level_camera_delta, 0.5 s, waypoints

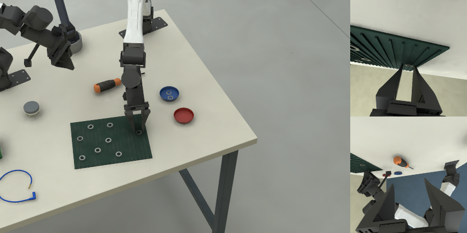R -338 1277 1427, 78 61 13, -22 8 97, 75. L -94 1382 1206, 14 72 -68, 98 0 20, 26. Camera 1398, 2 74 68, 100 -2 0

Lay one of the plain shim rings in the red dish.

L500500499499500500492
